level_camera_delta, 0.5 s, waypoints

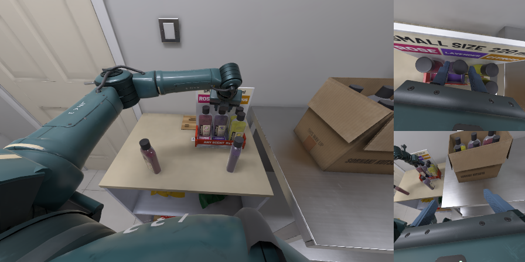R 507 98 -59, -7 59 81, 100 3 6, 110. L 114 317 493, 10 84 53, 98 0 -18, 45. Base. Head 20 42. Camera 507, 0 68 74, 100 0 0

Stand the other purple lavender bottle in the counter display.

R500500500 L507474460490530503511 B500500500
